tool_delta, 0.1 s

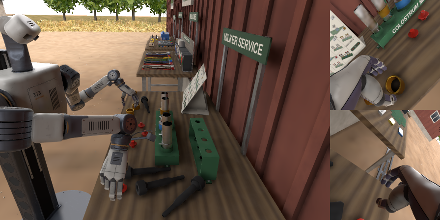R -148 541 508, -11 99 0, -4 0 -100, 36, tips 15 21 125, 24 72 126, 6 72 125, -10 40 66, -22 39 59. L -232 571 1275, 0 100 0, -97 0 23, 68, tips 15 -5 125, 21 -89 126, 4 -88 126, -13 -89 121, -27 -87 110. Base. Camera 641, 1 43 90, 100 -1 0

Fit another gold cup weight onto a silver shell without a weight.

R500500500500500500501t500499499i500500500m500500500r500500500l500500500 L501500509500500500501t500500500i500500500m500500500r500500500l499496499
